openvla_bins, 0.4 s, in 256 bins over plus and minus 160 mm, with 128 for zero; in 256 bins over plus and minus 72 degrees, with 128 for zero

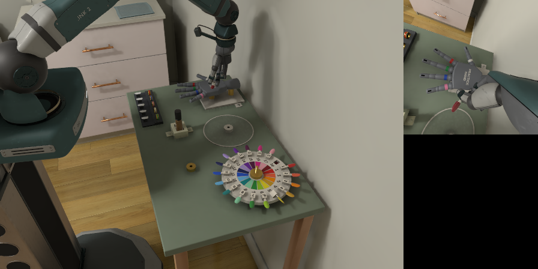R 58 -175 1160, -12 99 7, 20 -4 98, 0, tips 45 51 116, 20 48 121, 5 33 82. Base. Camera 1517, -2 -77 -64

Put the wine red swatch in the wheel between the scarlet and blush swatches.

145 160 89 130 191 181 0 128 128 128 128 128 128 128 128 128 128 128 128
